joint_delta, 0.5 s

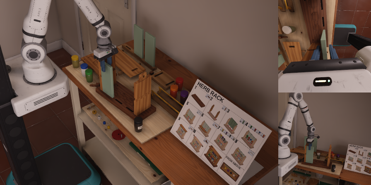R joints 28 13 140 -1 27 57, 354 -155 213, 0 -1 -100, -99 -11 0, 30. Torso joints 598. Base. Camera -419 -1443 1310, 46 61 -65, 80 -61 0

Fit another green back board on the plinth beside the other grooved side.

R487439458504606509500 B500500500
